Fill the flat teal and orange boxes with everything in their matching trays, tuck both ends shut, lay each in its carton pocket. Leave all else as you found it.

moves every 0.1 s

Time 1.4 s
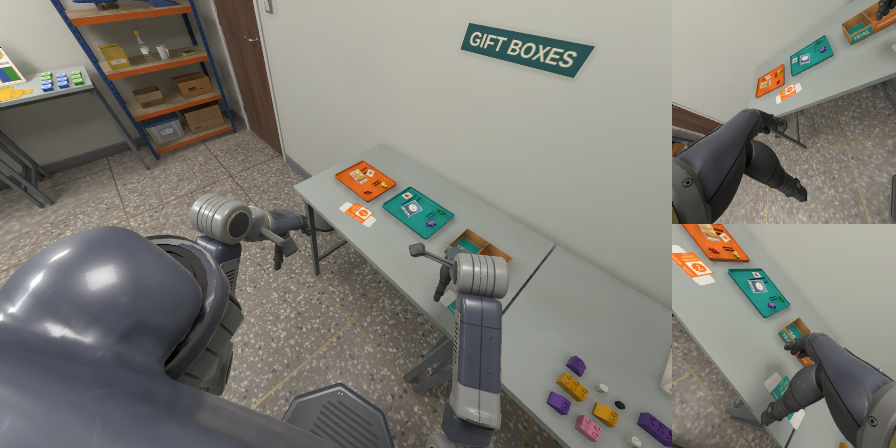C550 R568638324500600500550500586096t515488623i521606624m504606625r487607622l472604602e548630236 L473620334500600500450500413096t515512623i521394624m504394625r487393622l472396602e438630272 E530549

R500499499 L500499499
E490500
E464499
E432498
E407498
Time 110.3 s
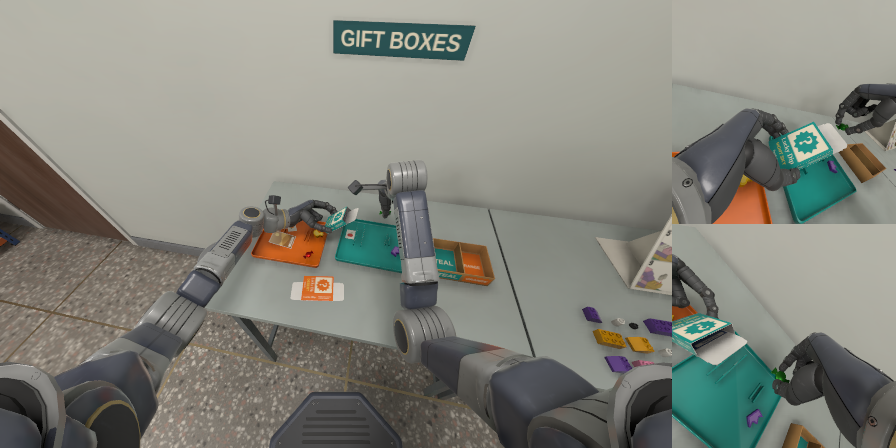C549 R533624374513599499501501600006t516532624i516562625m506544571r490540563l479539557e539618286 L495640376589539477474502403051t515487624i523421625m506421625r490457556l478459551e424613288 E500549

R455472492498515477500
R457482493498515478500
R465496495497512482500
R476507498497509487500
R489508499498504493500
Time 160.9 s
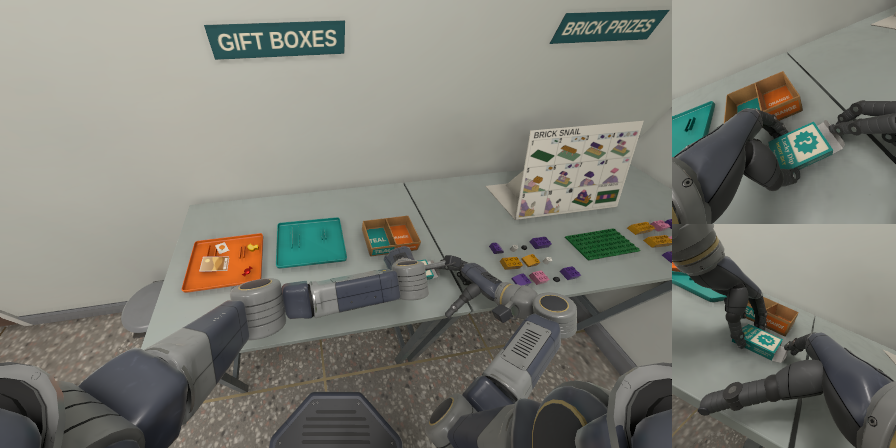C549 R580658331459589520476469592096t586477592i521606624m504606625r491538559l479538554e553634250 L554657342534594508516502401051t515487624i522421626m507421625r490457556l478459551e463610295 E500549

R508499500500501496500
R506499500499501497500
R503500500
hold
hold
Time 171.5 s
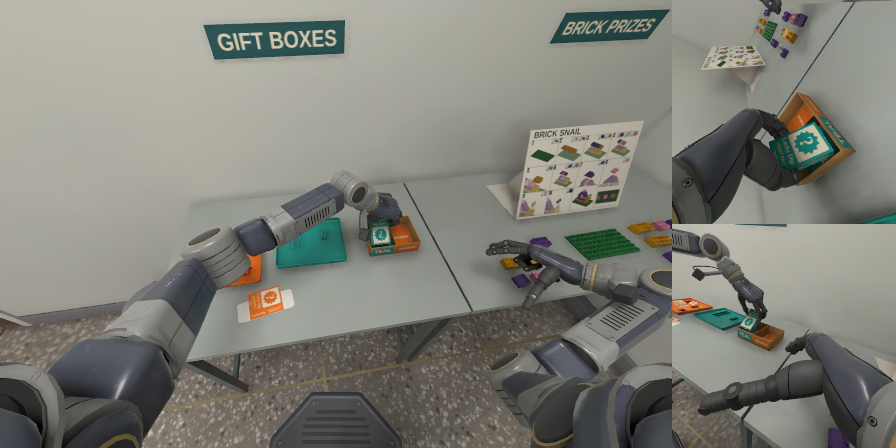C549 R603631325442581507467469589096t586477592i518604624m504607625r491538559l479538554e581624265 L533639373496593535401500488052t515489624i524421626m507421625r490457556l478459551e446591309 E500549

L499516499
L499513499
L499509499
hold
hold
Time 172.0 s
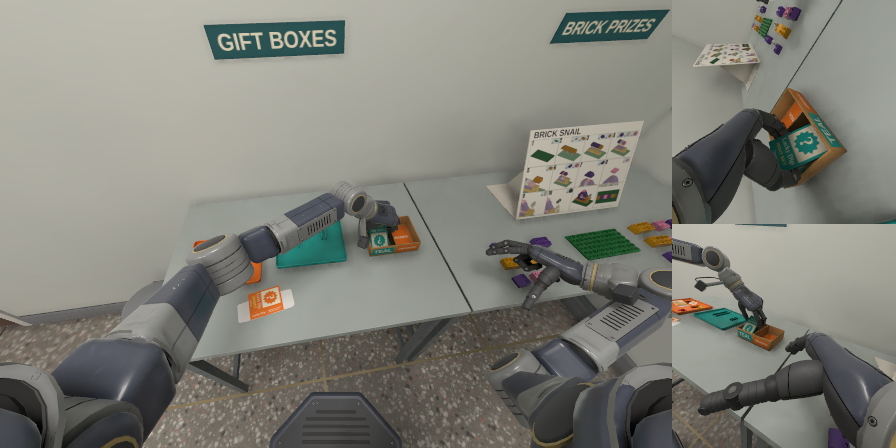C549 R603631325442581507467469589096t586477592i518604624m504607625r491538559l479538554e581624265 L533645373496593535401500488052t515489624i524421626m507421625r490457556l478459551e447594308 E500549

hold
hold
Lt501490500i499503500m500506499
Lt500497500i500501500m500502500
Lt500501500i500499500m500499500
Lt500502500i500498500m500498500
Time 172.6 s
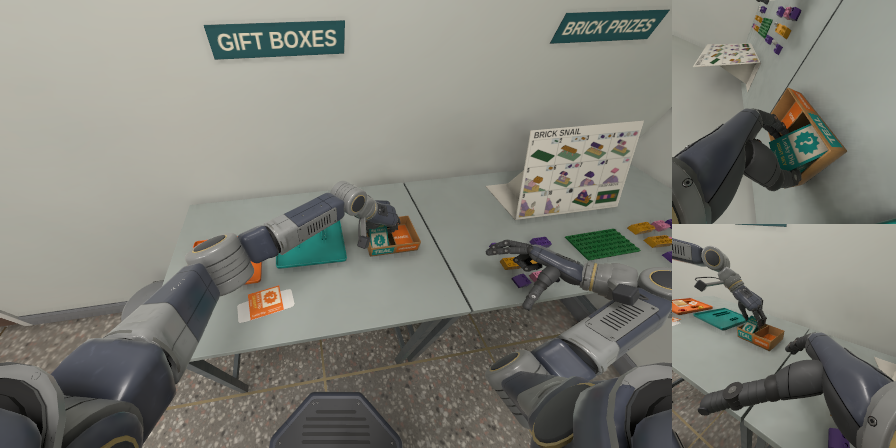C549 R603631325442581507467469589096t586477592i518604624m504607625r491538559l479538554e581624265 L533645373496593535401500488055t516490624i524420626m507420625r490457556l478459551e447594308 E500549

Lt500503500i500496500m500497500
Lt500504500i500495500m500496500
Li500494500m500494500r500502503l501501504
Li500496500r500501503l500501503
Lr500502506l501502506
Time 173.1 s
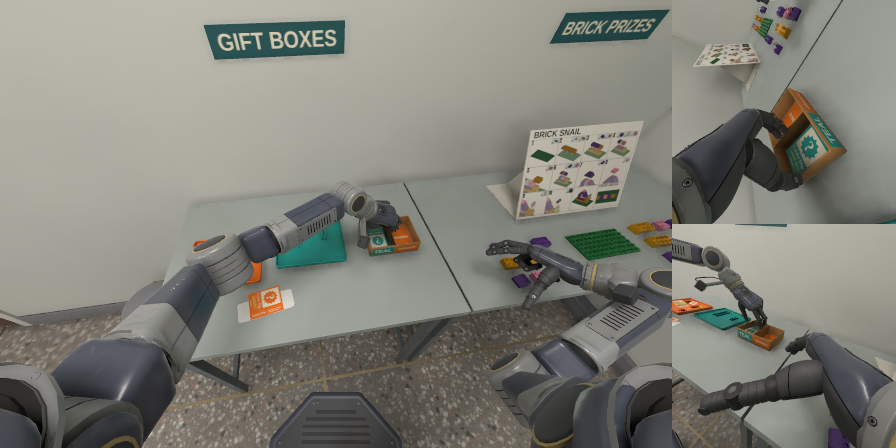C549 R603631325442581507467469589096t586477592i518604624m504607625r491538559l479538554e581624265 L533645373496593535401500488066t515494625i524413626m507414625r490458559l478460554e447594308 E500549

Lr500501503l500500503
Ll500500503
Lt500499500r500500502l500500502
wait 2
Lr500500502l501500501
L499497499
L499493499r500500502
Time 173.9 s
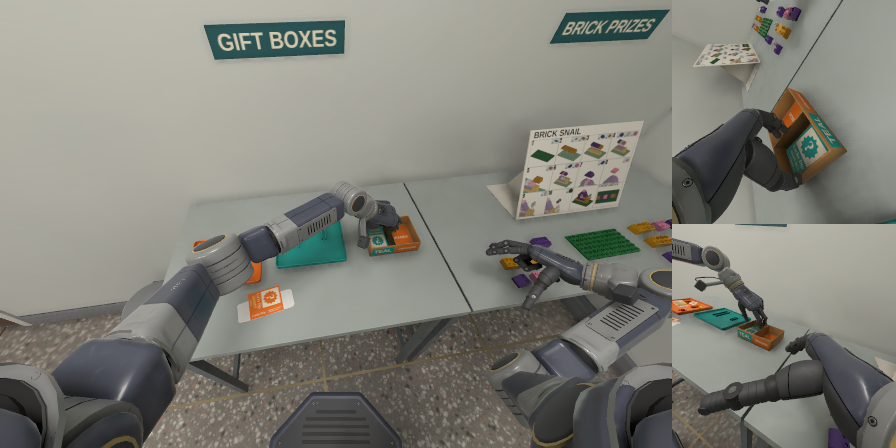C549 R603631325442581507467469589096t586477592i518604624m504607625r491538559l479538554e581624265 L533645373496593535401500488066t516494624i524413626m507413625r490459564l479460559e447594308 E500549

L499486499
L499479499r500501501e498489506
L499472499e497485507
L499467498
L499467499
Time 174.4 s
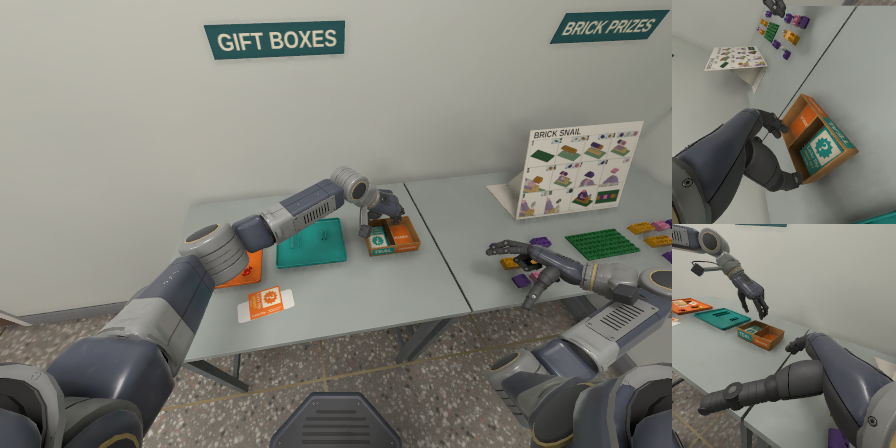C549 R603631325442581507467469589096t586477592i518604624m504607625r491538559l479538554e581624265 L533633373496593535401500488066t516494624i524413626m507413625r490460566l479460559e445588311 E500549

L499472499
L499483499
hold
L499499499
hold
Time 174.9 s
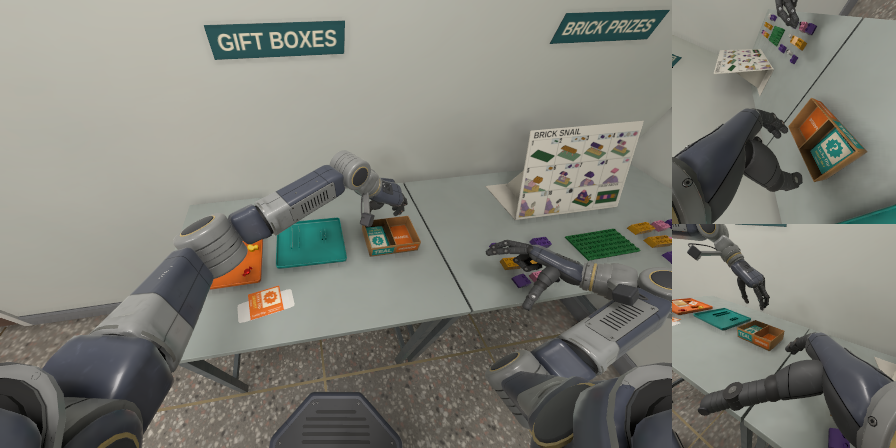C549 R603631325442581507467469589096t586477592i518604624m504607625r491538559l479538554e581624265 L533625373496593535401500488066t516494624i524413626m507413625r490460566l479460559e445585312 E500549

B499499501
B494495511
B486487528
B479478544
B475474551
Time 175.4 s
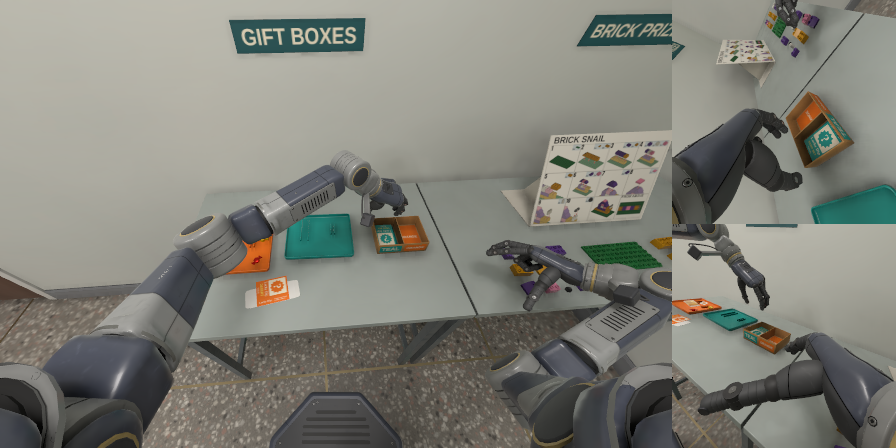C549 R603631324443582507467469589096t586477592i518604624m504607625r491538559l479538554e581624264 L534625372496593535401500488066t516494624i524413626m507413625r490460566l479460559e446585314 E500549

B476476548
B482483535
B492492517
hold
hold
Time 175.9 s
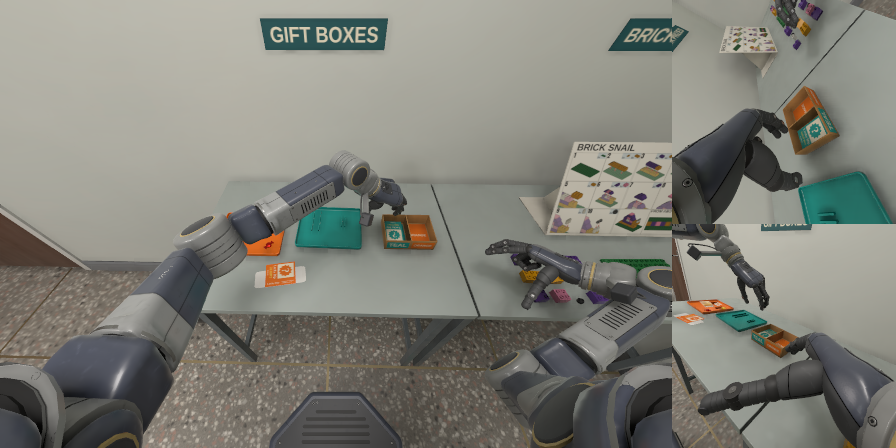C549 R602631326442582507467469589096t586477592i518604624m504607625r491538559l479538554e581624265 L533625374496593535401500488066t516494624i524413626m507413625r490460566l479460559e444585312 E500549

hold
hold
hold
hold
hold
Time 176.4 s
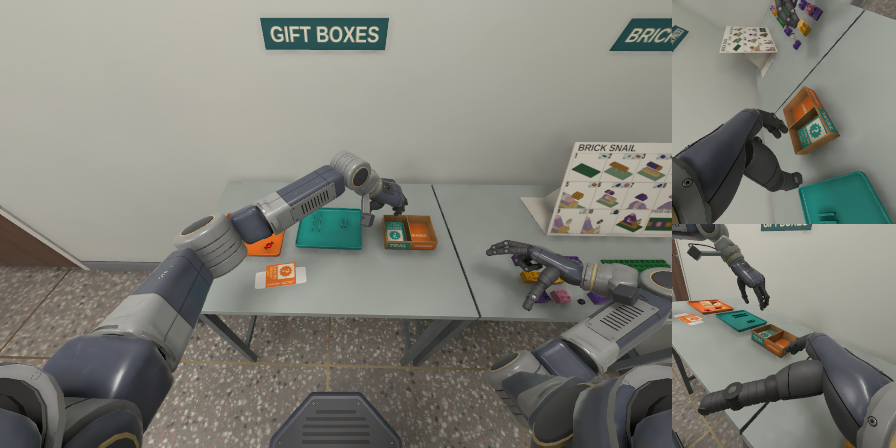C549 R603631325442581507467469589096t586477592i518604624m504607625r491538559l479538554e581624266 L533625373496593535401500488066t516494624i524413626m507413625r490460566l479460559e444585312 E500549

hold
hold
R483494501499501498500t489500510i498492501m499478499r500502506l500501505e493506493 L487499496497493499500
R466490503497503497500t457508527i497490501m501441472r500502507e486511484 L473499492494485499500
R451492504497503496500t431522530i498491501m502442449e477514480 L458500489492482498500
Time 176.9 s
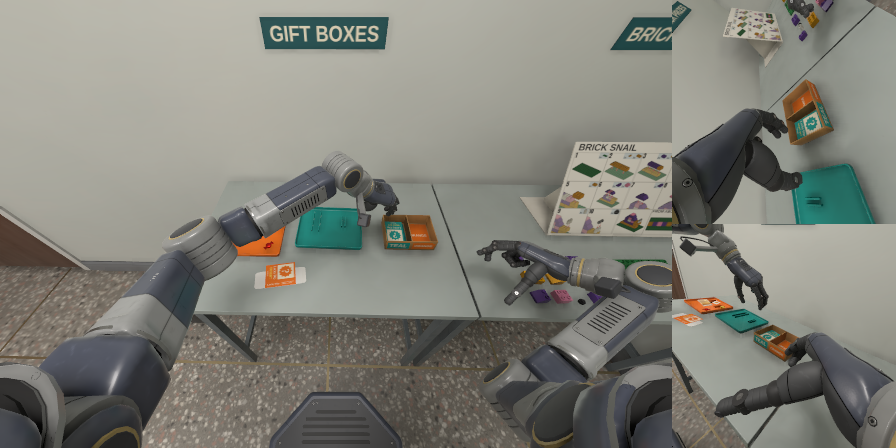C549 R593629326445584506469473591083t559480613i515596625m503561611r491540565l479539559e578626262 L525625371492595529403500474066t516494624i524413626m507413625r490460566l479460559e440586311 E500549

R442497506498503496500t443520519i499494500e471514482 L449500488492482497500
R439501507497502497500t469513506l500500501 L445501487492482497500
R440503507497502498500t492506500 L445501486492483497500
R441504507498503498500t498504500 L445501486493484497500e462513478
R441505507498503497500 L445501486494484497500e463512475
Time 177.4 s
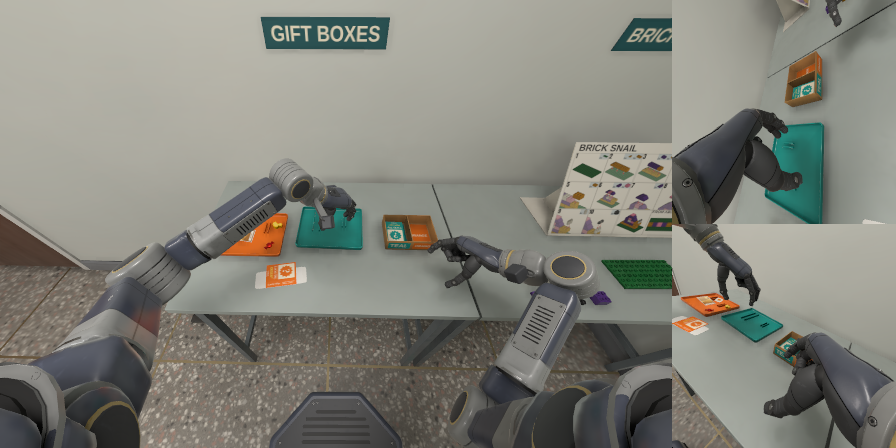C549 R562630330451587504472479594052t515500625i515591625m506544574r491540566l479539560e562632252 L496626364492599513417501444066t516494624i524413626m507413625r490460566l479460559e418594302 E500549

R441505506498502497500i500497500 L445501486494484496500e466512472
R441506506498502498500t500505501i500493501m500500498r500500498l500500499 L445501486494485496500
R441507507498502498500t500501500i500499500m500499500r499500500l501500500 L445501487494485496500
R442508507498502497500i500503500m500500501 L445501487494485495500
R442509507498503497500t500499499m500500501r500500501 L445501486495485495500e478511464
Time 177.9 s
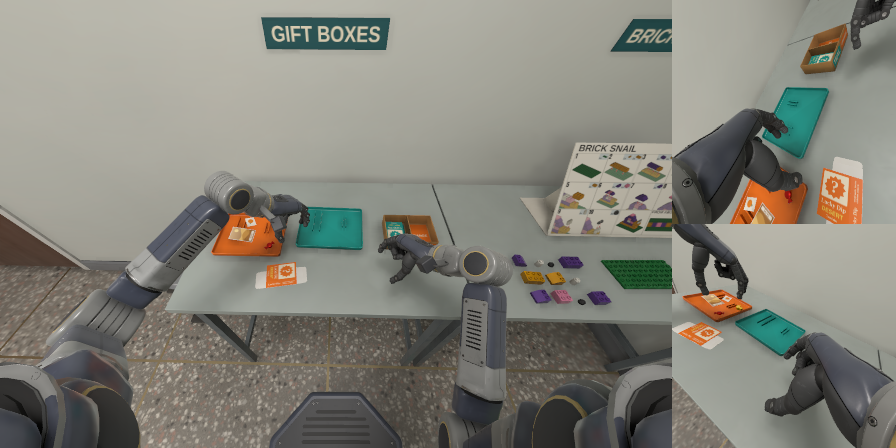C549 R530634335456590502474485595049t515503625i515590625m506543574r490540566l479539560e555634244 L466627356500600501437501423066t516494624i524413626m507413625r490460566l479460559e402602284 E500549

R442509507498503498500 L445501486495485495500e480509463
R442509507498502498500 L445501486496484495500e485510463
R443510507497502497500 L446501486496483494500e489511463
R443511507497503497500 L445501486496482493500e492510464
R443512507498503498500 L447501487496482492500e496509467
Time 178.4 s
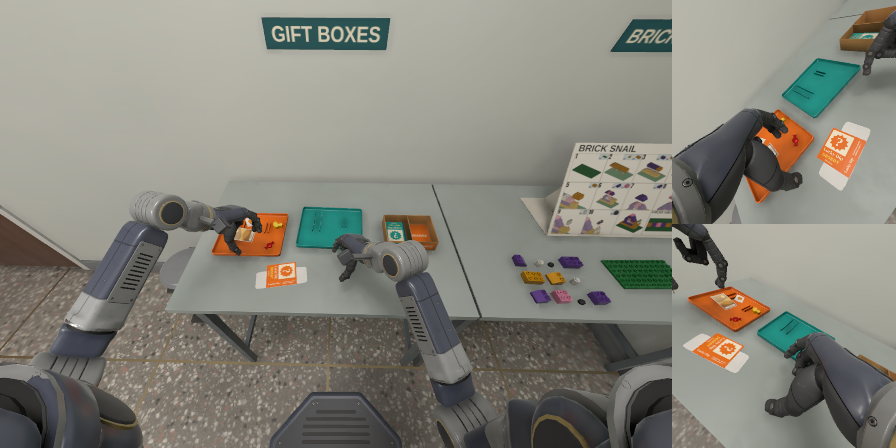C549 R498640339461592499478492597050t515503624i515591625m506543574r490540566l479539560e557633251 L437628349513599496464501407066t516494624i524413626m507413625r490460566l479460559e395608262 E500549

R443513507498503498500 L459501489497483493500e499508475
R444514507497503498500 L474500492498486495500
R445516507497503498500 L488500496499492497500
R448518507497503498500
R460519506497503497500
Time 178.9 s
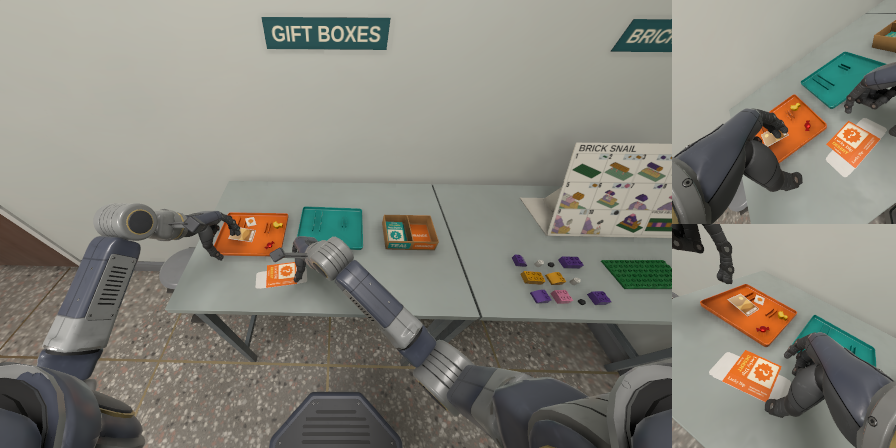C549 R468649342465594495482498598050t515503624i515591625m506543574r490540566l479539560e551628270 L427628346521598496481500402066t516494624i524413626m507413625r490460566l479460559e395611254 E500549

R474518504497503498500
R488511501
hold
hold
R502500500500500500500
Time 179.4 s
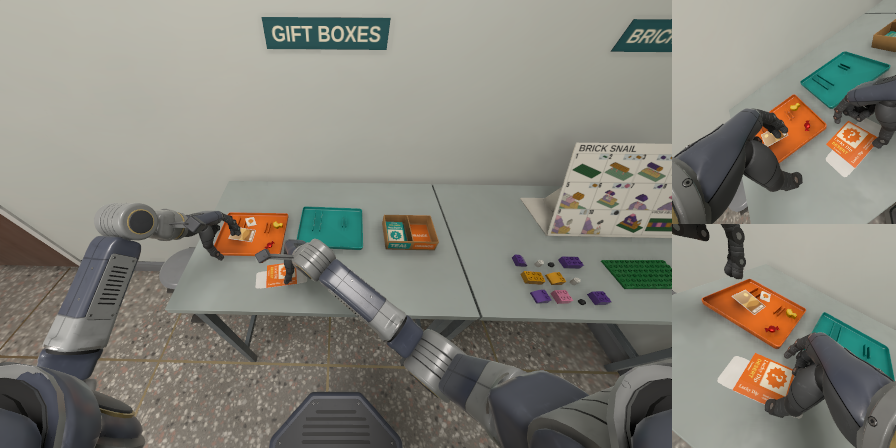C549 R463653343466594494484500599050t515503624i515591625m506543574r490540566l479539560e547626275 L427628346520598496481500402066t516494624i524413626m507413625r490460566l479460559e395611254 E500549

hold
hold
hold
R502499499
R503499499 L502499499
hold
